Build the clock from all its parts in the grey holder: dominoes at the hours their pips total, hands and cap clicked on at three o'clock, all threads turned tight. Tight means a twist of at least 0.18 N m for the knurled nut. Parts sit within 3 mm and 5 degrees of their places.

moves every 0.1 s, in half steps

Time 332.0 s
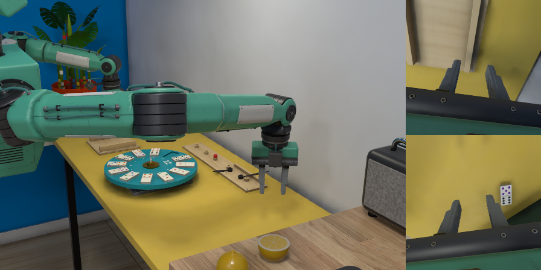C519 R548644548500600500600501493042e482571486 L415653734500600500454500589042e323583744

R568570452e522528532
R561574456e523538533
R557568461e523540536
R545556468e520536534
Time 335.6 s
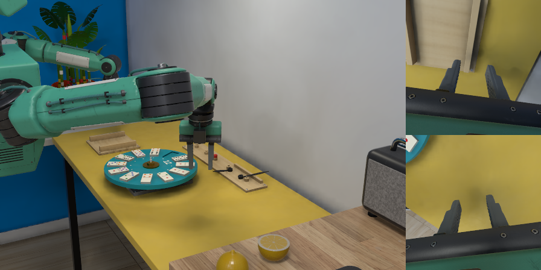C519 R503639580500600500600500493042e484563493 L415654734500600500454500589042e323583744

R584496439e487512468
R591500435e488512472
R592498436e491514478
R592498436e496512487
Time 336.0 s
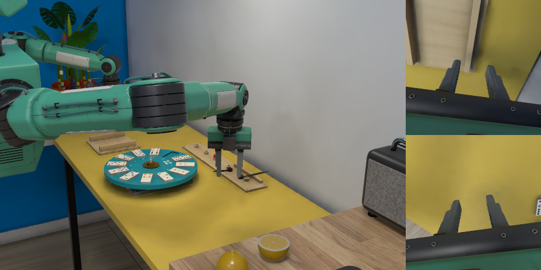C519 R522639567500600500600500493042e481566486 L415653734500600500454500589042e323583744

R592498436e497508492
R591500435
R589506436
R586522439
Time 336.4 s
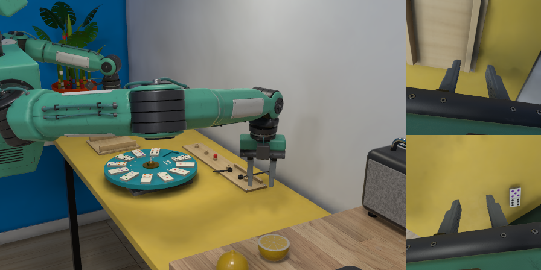C519 R541640553500600500600500493042e481568485 L415653734500600500454500589042e323583744

R584540442
R575558448
R568570452e522528532
R561572456e522528535
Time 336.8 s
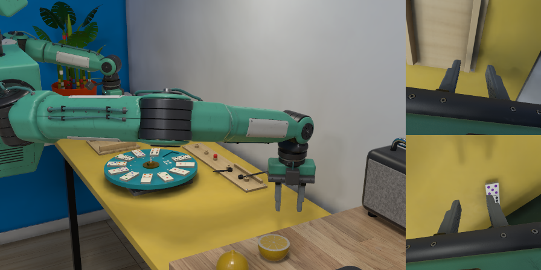C519 R557653542499600500600501493042e484574489 L415653734500600500454500589042e323583744

R557568461
R545556471
R532540478
R515518490
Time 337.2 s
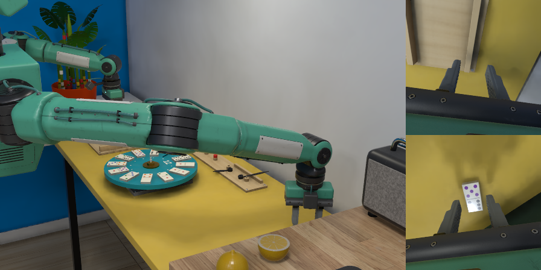C519 R566664535499600500600500493042e487580495 L415653734500600500454500589042e323583744

hold
R497498500
hold
R496496501
